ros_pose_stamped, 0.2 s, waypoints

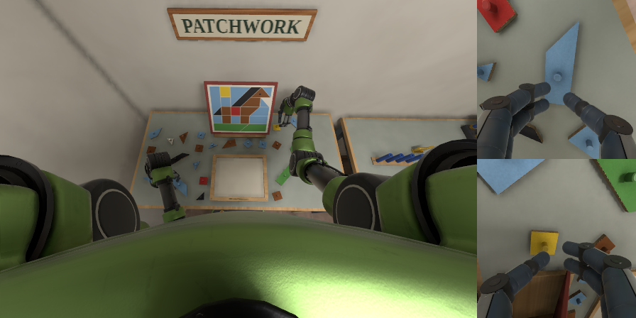R 624 -277 867, -25 14 -96, -95 -21 22, 15, tips 0 -17 146, 12 16 146, -12 16 146. L 290 329 863, 12 -8 -99, -73 66 -14, 16, tips 0 17 146, 12 -16 147, -12 -16 147. Base. Head -2 69. Camera 89 -2 1674, 36 -1 -93, -4 -100 0
right_pose: {position: {x: 0.6244, y: -0.2766, z: 0.8668}, orientation: {x: 0.765, y: -0.627, z: -0.142, w: 0.026}}
right_gripper: {position: 0.0154}
right_thumb: {thumb_x: 0.0000, thumb_y: -0.0168, thumb_z: 0.1456}
right_index: {index_x: 0.0115, index_y: 0.0157, index_z: 0.1461}
right_middle: {middle_x: -0.0115, middle_y: 0.0157, middle_z: 0.1461}
left_pose: {position: {x: 0.2903, y: 0.3292, z: 0.8626}, orientation: {x: -0.405, y: 0.911, z: -0.060, w: 0.041}}
left_gripper: {position: 0.0155}
left_thumb: {thumb_x: 0.0000, thumb_y: 0.0169, thumb_z: 0.1457}
left_index: {index_x: 0.0115, index_y: -0.0157, index_z: 0.1466}
left_middle: {middle_x: -0.0115, middle_y: -0.0157, middle_z: 0.1466}
base: {forward: 0.0000, left: 0.0000, turn_left: 0.000}
head: {pan: -0.037, tilt: 1.199}

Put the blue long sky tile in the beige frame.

right_pose: {position: {x: 0.6241, y: -0.2768, z: 0.8669}, orientation: {x: 0.766, y: -0.627, z: -0.141, w: 0.027}}
right_index: {index_x: 0.0115, index_y: 0.0158, index_z: 0.1461}
right_middle: {middle_x: -0.0115, middle_y: 0.0158, middle_z: 0.1461}
left_pose: {position: {x: 0.2850, y: 0.3112, z: 0.8666}, orientation: {x: -0.333, y: 0.941, z: -0.059, w: 0.017}}
left_gripper: {position: 0.0157}
left_thumb: {thumb_x: 0.0000, thumb_y: 0.0173, thumb_z: 0.1456}
left_index: {index_x: 0.0115, index_y: -0.0160, index_z: 0.1467}
left_middle: {middle_x: -0.0115, middle_y: -0.0160, middle_z: 0.1467}
base: {forward: 0.0001, left: 0.0000, turn_left: 0.000}
